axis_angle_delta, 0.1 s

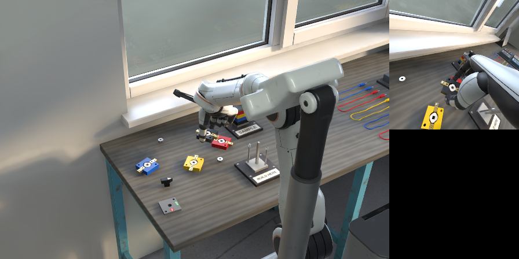R 681 -109 95, 16 9 -98, 55 -83 2, 33, tips 22 29 176, 21 103 178, 9 64 89, -14 60 79, -31 59 72. Base. Camera -514 642 1128, 70 -41 -59, -50 -86 0

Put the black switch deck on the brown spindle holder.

position: -2.7 -1.8 1.9; rotation: 0.03 0.05 1.00 9.6; gripper: 1.8; thumb: 0.1 1.5 -0.3; index: 0.2 -1.5 -0.3; middle: 0.0 0.0 0.0; ring: 0.0 0.0 0.0; little: 0.1 0.0 0.1
base: 0.0 0.0 0.0
